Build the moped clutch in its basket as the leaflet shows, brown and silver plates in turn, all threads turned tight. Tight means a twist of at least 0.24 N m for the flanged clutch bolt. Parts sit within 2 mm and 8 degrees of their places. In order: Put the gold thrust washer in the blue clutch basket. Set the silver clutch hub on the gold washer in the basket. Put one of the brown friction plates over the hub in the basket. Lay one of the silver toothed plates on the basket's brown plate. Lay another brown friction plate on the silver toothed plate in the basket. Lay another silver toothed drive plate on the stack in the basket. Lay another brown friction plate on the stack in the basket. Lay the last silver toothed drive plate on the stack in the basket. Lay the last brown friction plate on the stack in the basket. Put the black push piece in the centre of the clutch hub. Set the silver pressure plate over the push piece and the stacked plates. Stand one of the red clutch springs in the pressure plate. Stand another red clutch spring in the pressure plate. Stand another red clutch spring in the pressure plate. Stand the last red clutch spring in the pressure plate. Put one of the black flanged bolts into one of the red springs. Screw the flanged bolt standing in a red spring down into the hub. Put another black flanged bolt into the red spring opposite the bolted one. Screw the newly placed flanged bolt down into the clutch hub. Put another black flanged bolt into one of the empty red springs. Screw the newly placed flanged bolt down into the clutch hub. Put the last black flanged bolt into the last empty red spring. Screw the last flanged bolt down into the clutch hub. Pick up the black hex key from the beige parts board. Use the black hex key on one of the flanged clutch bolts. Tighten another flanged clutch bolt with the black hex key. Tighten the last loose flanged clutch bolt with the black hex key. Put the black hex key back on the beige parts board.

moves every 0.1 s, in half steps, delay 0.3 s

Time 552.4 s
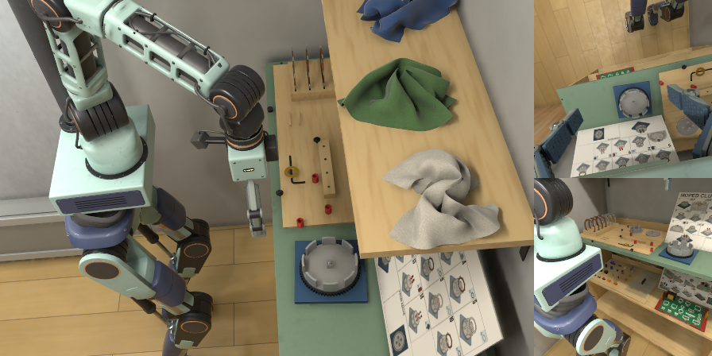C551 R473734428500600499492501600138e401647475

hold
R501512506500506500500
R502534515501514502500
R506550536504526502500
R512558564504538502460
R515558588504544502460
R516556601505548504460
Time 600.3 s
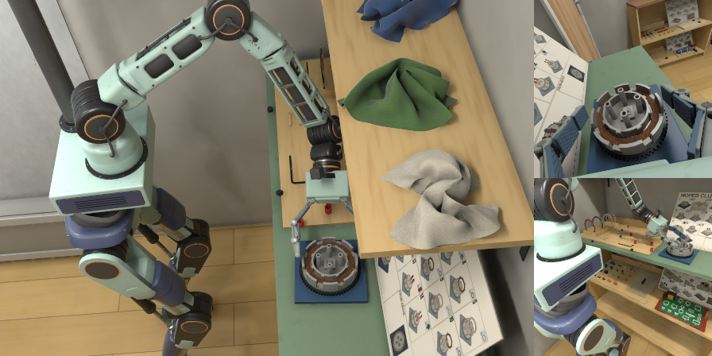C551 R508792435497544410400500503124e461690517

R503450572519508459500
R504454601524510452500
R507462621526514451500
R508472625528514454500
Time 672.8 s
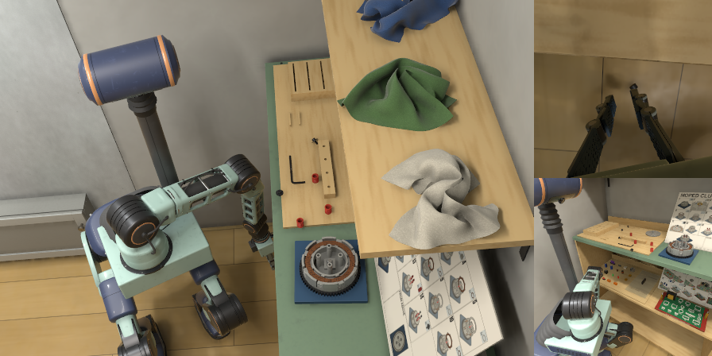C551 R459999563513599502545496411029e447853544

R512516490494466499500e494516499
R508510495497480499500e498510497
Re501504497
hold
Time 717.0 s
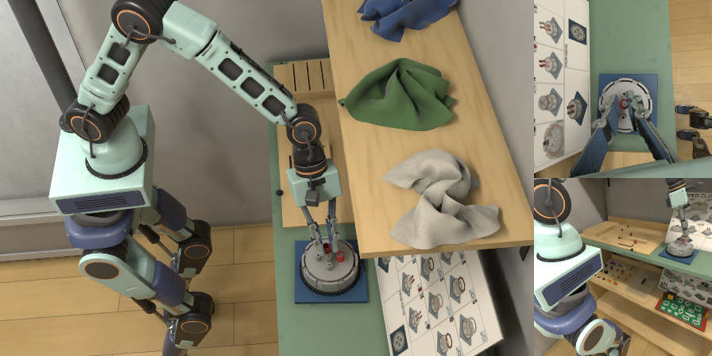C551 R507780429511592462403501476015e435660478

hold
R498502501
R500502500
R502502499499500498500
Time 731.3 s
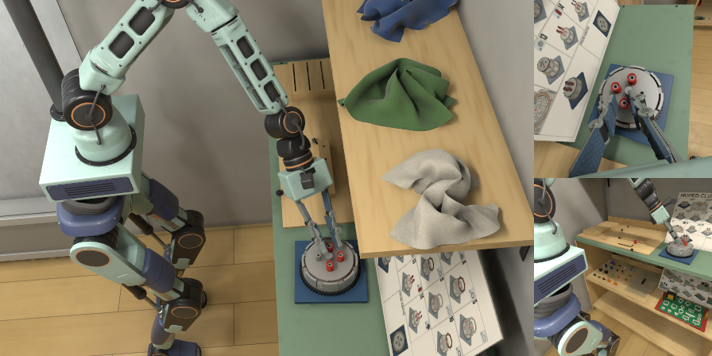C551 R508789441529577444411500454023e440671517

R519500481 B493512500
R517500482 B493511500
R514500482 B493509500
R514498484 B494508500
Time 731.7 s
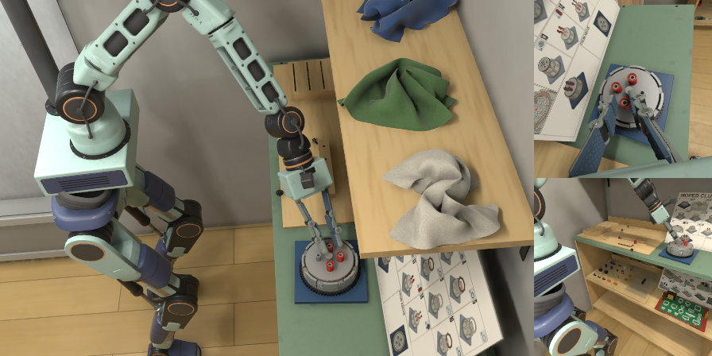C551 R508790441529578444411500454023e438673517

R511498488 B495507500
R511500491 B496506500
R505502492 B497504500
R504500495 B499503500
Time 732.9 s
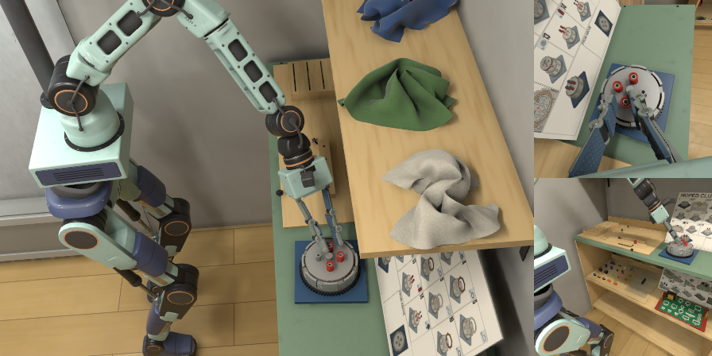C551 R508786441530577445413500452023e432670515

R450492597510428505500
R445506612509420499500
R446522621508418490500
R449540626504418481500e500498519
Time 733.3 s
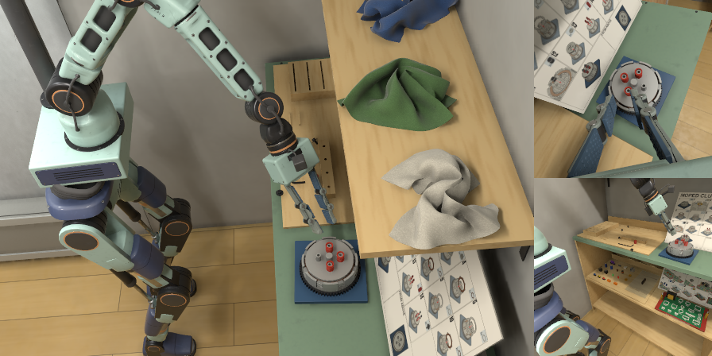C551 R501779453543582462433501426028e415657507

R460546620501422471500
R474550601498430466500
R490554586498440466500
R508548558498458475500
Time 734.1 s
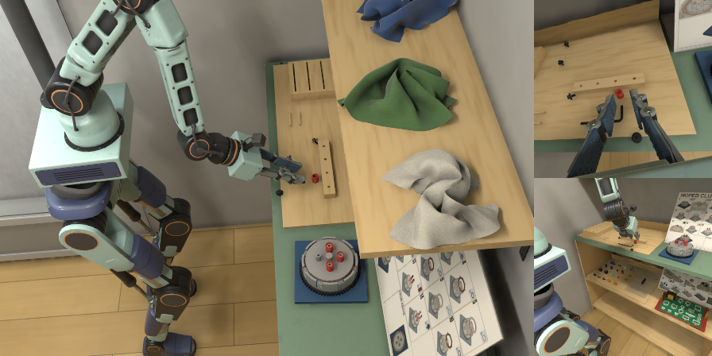C551 R491794495576562520525501403028e429668505

hold
R517514504
R531526509
R535530511
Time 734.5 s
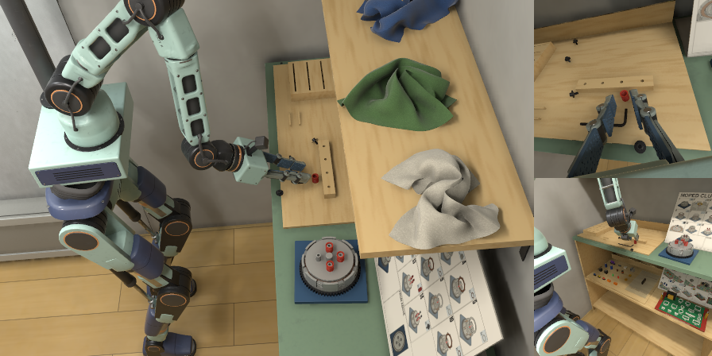C551 R492796496576560523529500404028e431670505

R530522510
R516512507
R506504501
hold
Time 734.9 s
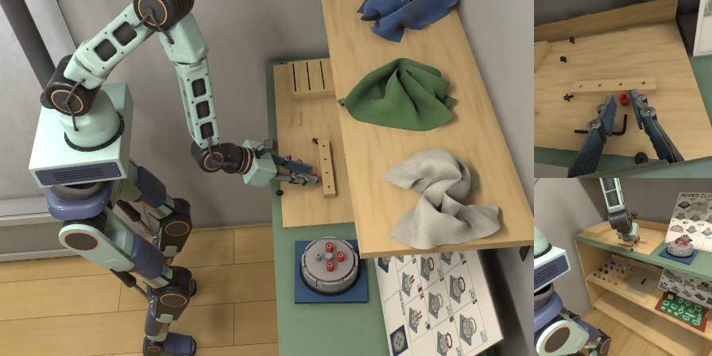C551 R498801498576560523529500404028e436675506

hold
R500500500500500500481
hold
hold
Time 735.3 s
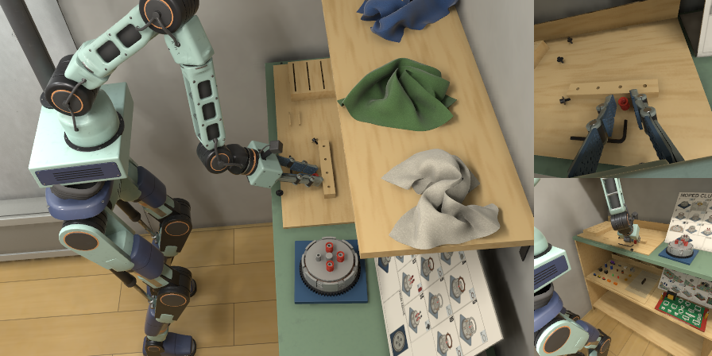C551 R500802498576560523529500404028e436676506

hold
hold
hold
hold
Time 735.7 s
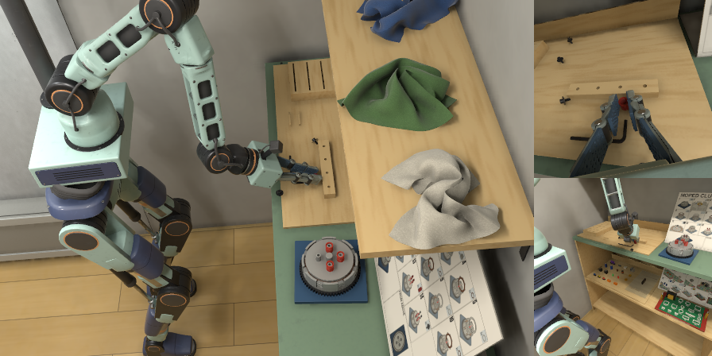C551 R500802498576560523529500404016e436676506

hold
R500474496500502500500
R498448485501504502500
R498438459500508504500
R499442430499512506500
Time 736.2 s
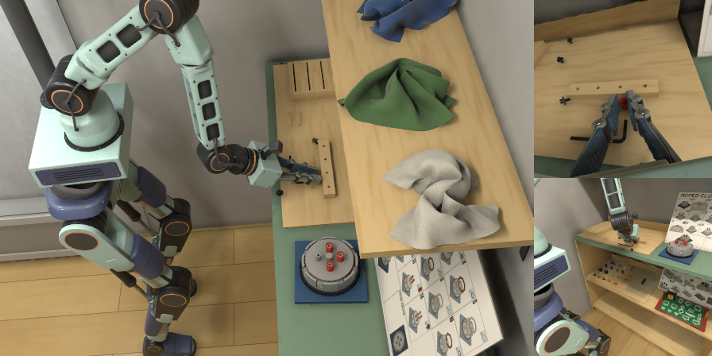C551 R500800498577560523529500404015e435674506

R500450403500516507500
R501458381500518507500
R501468374499518503500
R504474370500520500500
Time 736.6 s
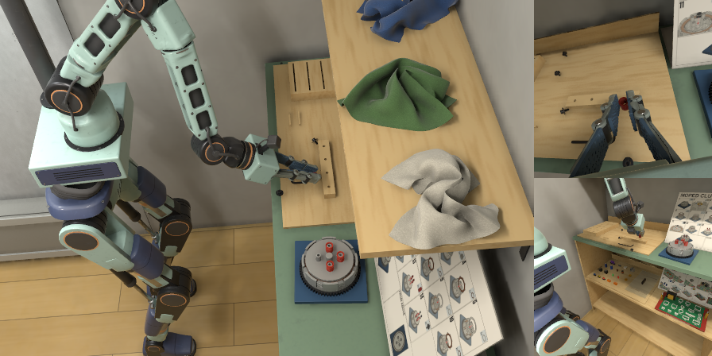C551 R499787483576563516520501402015e424664504

R505476369499518498500
R506480371497518495500
R508490384497516492500
R508502403499514491500
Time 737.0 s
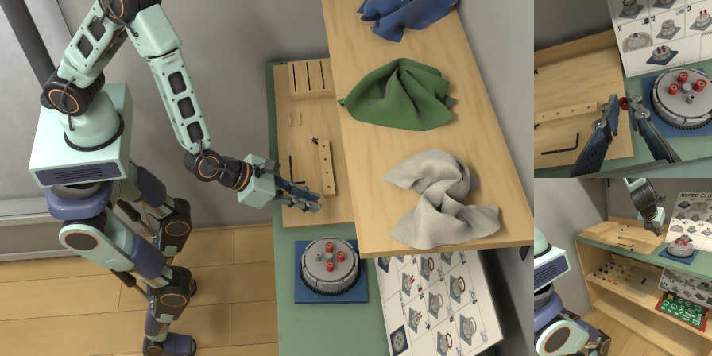C551 R499781455576564506507501400015e421664496

R504516439499510494500
R501524468498508497500
R501516490
R501506497
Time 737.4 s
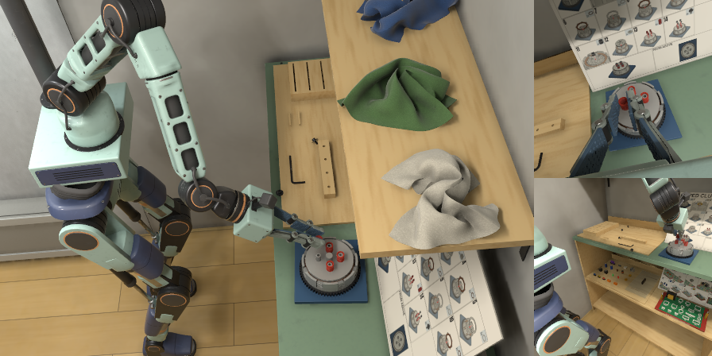C551 R499781435580561498498500400015e424670487

hold
hold
R499502503501498502500
R497502502
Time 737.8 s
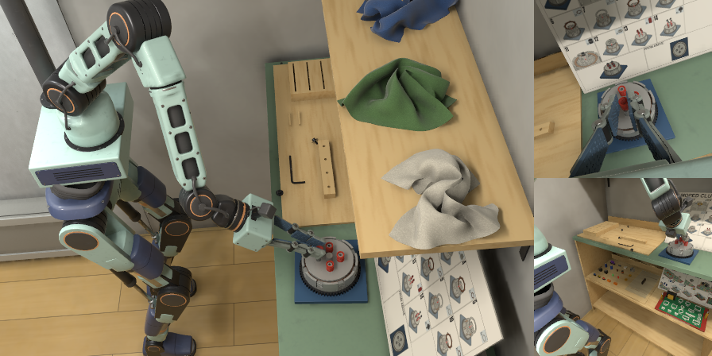C551 R499783433580560496496500400015e425671486

R497508502
R498512501
R500514500
R500512500
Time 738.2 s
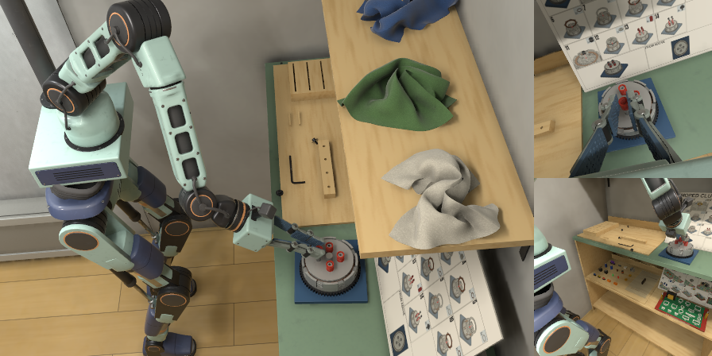C551 R499784433580561497496500400015e425672486

hold
hold
hold
R500514500
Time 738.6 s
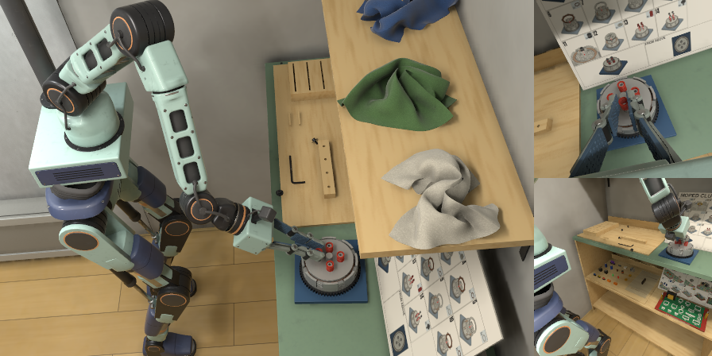C551 R499786434580561497496500400015e427673485

R500526500500500500510
R500520500500500500507
R500506500
hold
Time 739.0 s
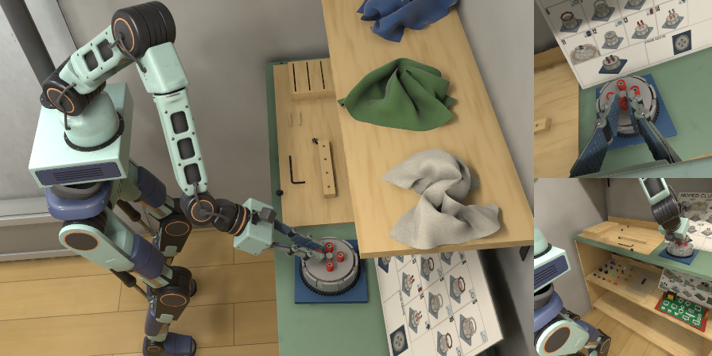C551 R499789434579561497496500400018e428675484

hold
hold
R498478501501502502500
R499458506502504503500
R491450522505512508500
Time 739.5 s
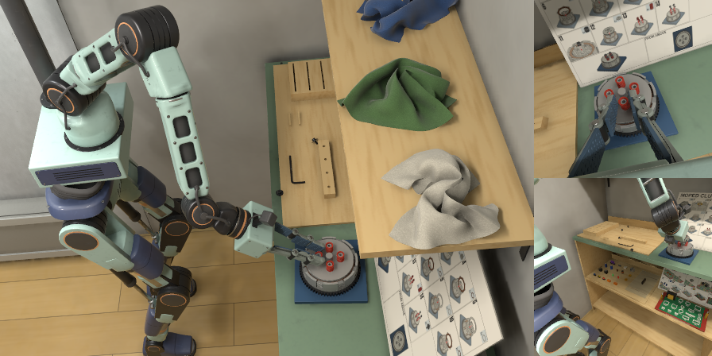C551 R499790434579561497496500400023e428676484

R482458542511520514500
R470466573516528518500
R461476595518536522500
R454488611518542524500
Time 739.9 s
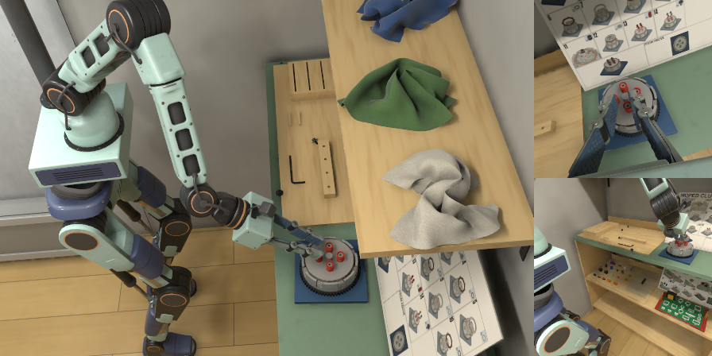C551 R498782437576564494490503401023e421666492

R451498614516544525500
R451508614512544526500
R454516614509544525500
R457526608508542524500
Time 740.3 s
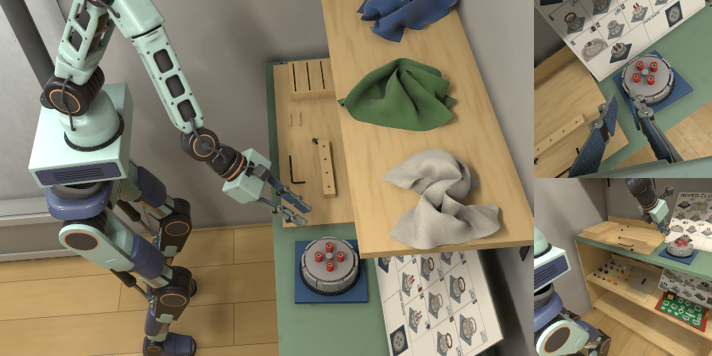C551 R489777458563576484461513409023e407653509

R461532595504540521500e502504553
R467538580501536521500e522512546
R477544564499534517500e538522542
R487550543500528514500e548528536
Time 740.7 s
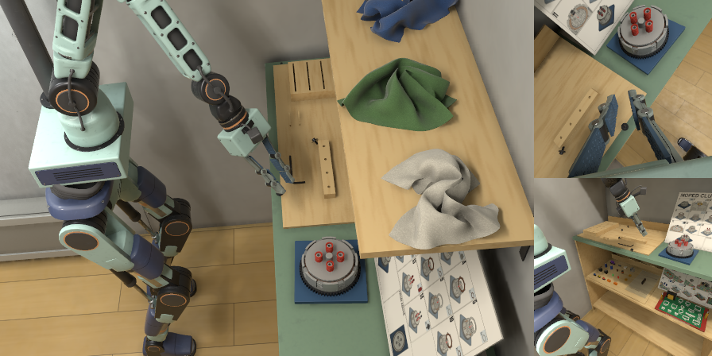C551 R481781481542587473433510427023e403650522

R497546518499518510500e546530525
R500532504500510504500e534522512
R500516500
hold
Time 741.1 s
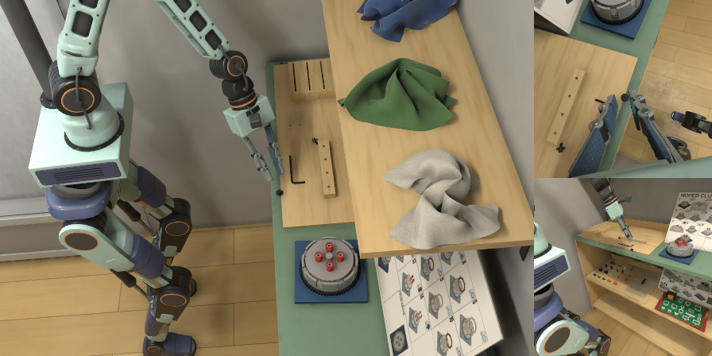C551 R477790494524590465417501444023e412656530

R500500500500500500500
hold
hold
R509518492
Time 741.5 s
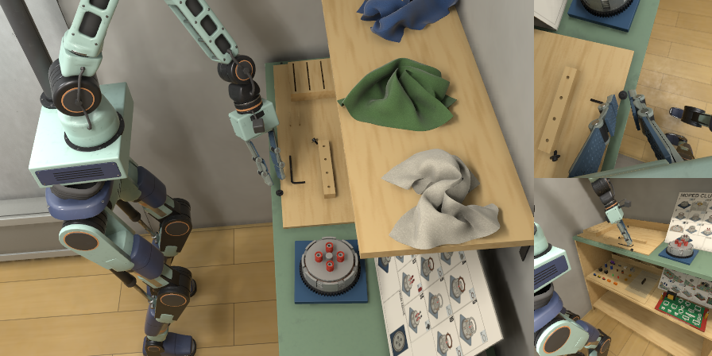C551 R477793494522591464415500447023e414657531

R517536485500498500500
R515542483
R510534486
R505518492
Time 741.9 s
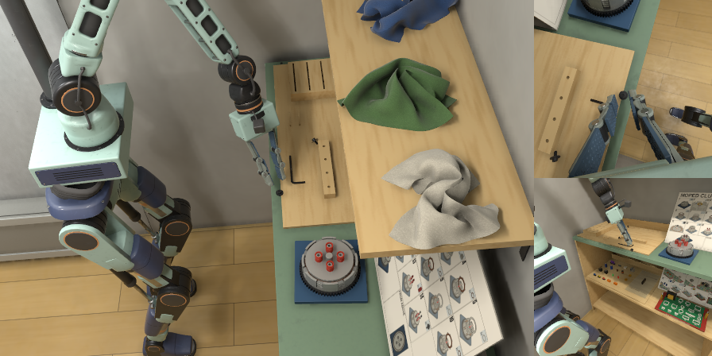C551 R478796492522591464415500447023e418660532

R502506496
hold
hold
R500500500500500500477
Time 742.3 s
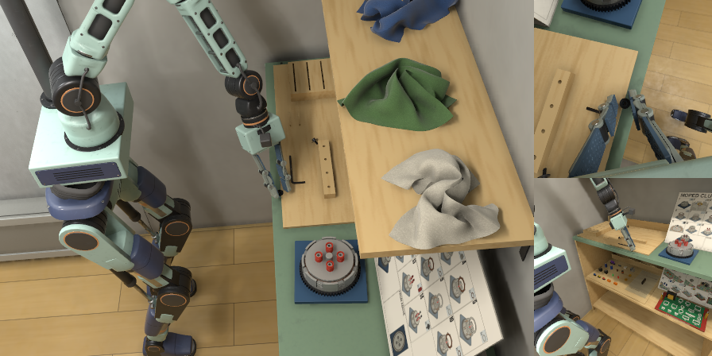C551 R480802490522591464415500447023e422663533

hold
hold
hold
hold
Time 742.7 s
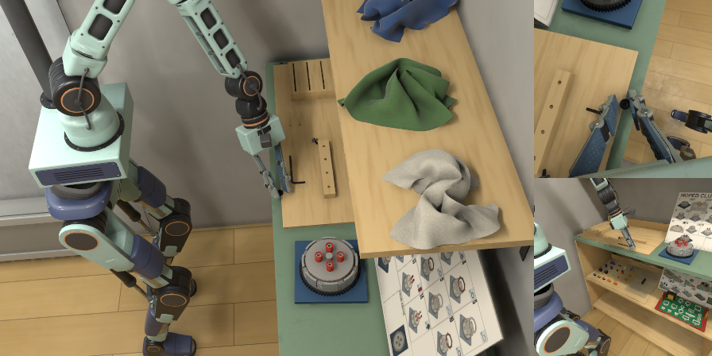C551 R480802490522591464415500447012e422663533

hold
hold
hold
R502478496
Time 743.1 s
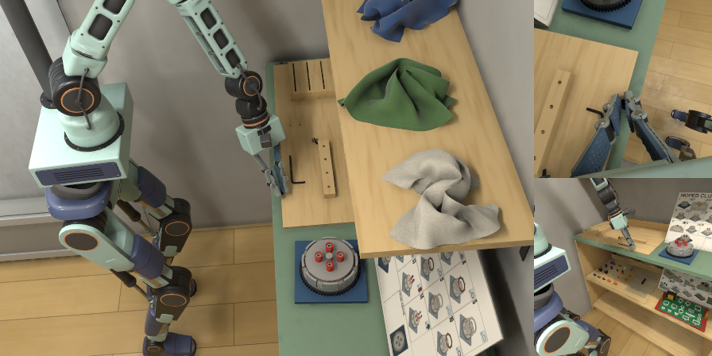C551 R480802490522591464415500447009e422663533

R506454491500498500500
R521440473499496503500
R536438452500494504500
R549440431501494506500
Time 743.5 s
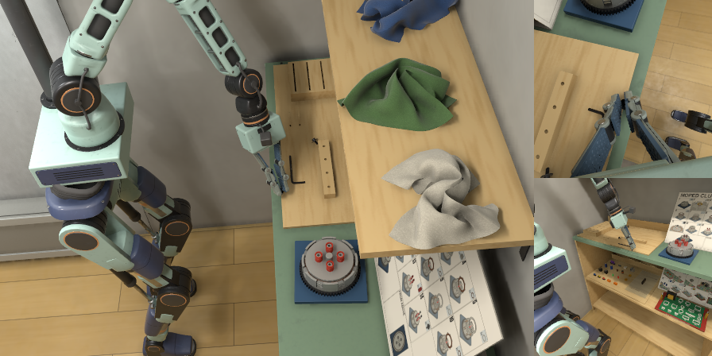C551 R481797489523591464416500446009e419660529

R558444416499494506500
R561452410499492503500
R562460407498492501500
R561468402500492500500
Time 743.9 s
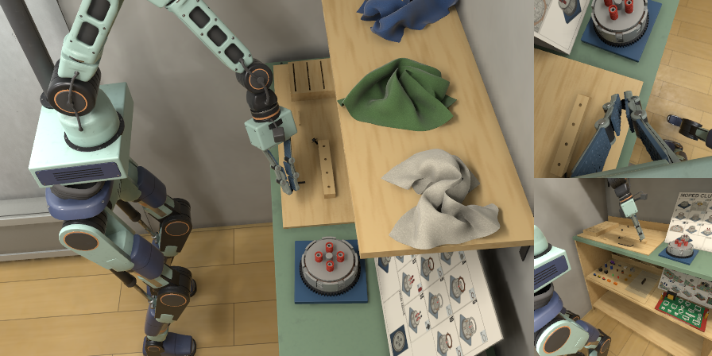C551 R490784475520591465418496443009e416657514

R563474401501490497500
R562482400501490494500
R559490402500492493500
R548506418500492493500
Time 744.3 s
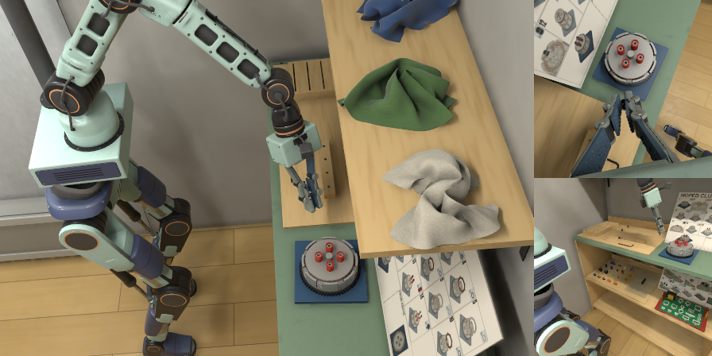C551 R503777453522592467422495437009e420662500

R535520440500494493500
R522528463500496496500
R511532484500496496500
R504522495
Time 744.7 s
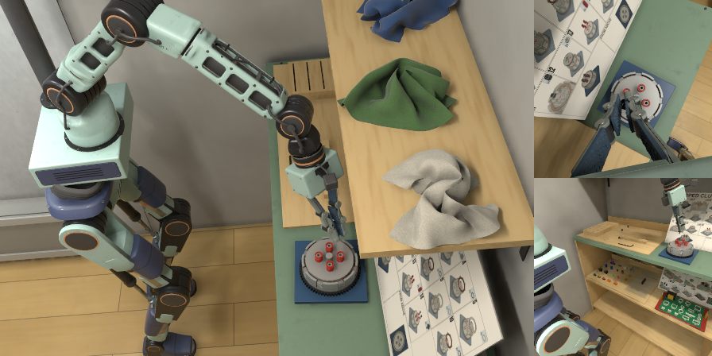C551 R513777435527591469425499433009e424670487

hold
hold
R501500502
hold
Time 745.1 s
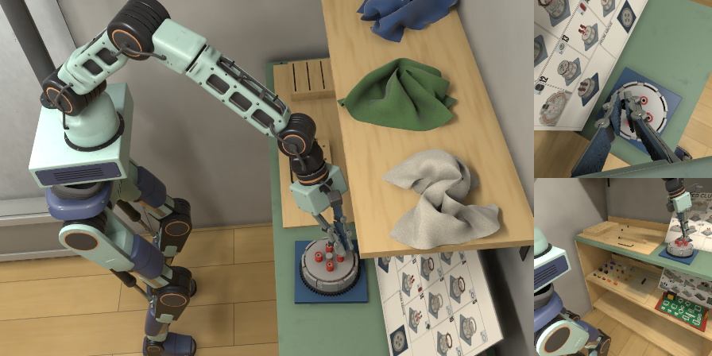C551 R514781432529591469427500432009e425672485

hold
R497502499
R496504500499500503500
R497506499
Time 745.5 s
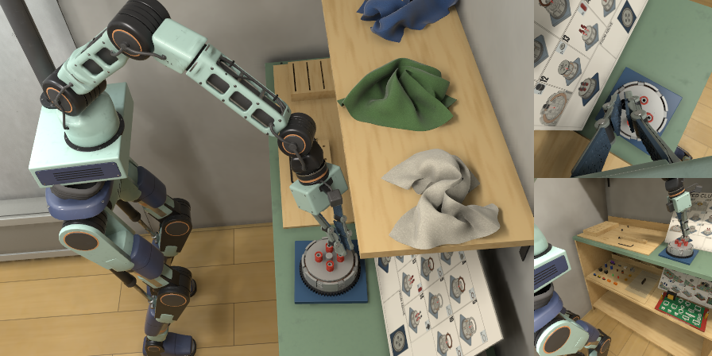C551 R514781433529591469427500432009e425672485

R500510500
R500512500
R498510501
R498508501
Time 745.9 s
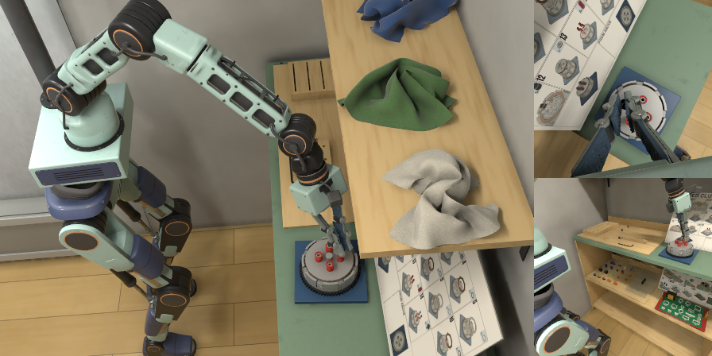C551 R514783433528591469427499432009e426673485

R500512500
hold
hold
hold
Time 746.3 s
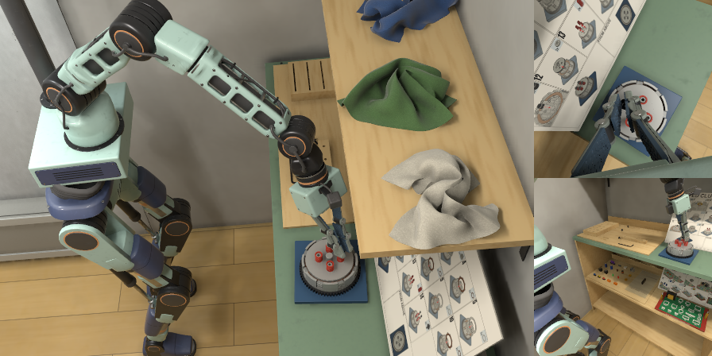C551 R514785433528591469427499432009e427674485

R500502500500500500510
R500502500500500500506
R500502500
hold
